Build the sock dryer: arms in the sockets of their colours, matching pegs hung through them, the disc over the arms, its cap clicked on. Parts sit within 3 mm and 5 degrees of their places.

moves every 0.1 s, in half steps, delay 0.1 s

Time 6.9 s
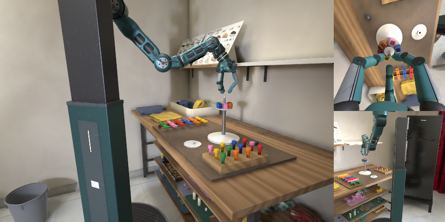C513 R572531501500600500407500536026t500479653i519511652m481511652e493493506

R499538498
R499530498
R500518500
hold
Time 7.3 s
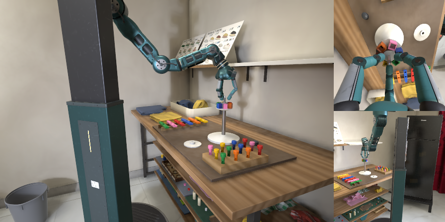C513 R572539501500600500407500536026t500479653i519511652m481511652e491495507

hold
R498500501t500504500i498499500m502499500
Rt500506500i496498500m504498500
Rt500506500
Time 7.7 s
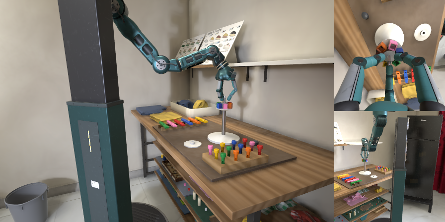C513 R572540501500600500407500536022t500482653i517510652m483510652e490495507

Rt500506500i496498500m504498500
Rt500506500i496498500m504498500
Rt500506500i496498500m504498500
Rt500501499i496497500m504497500
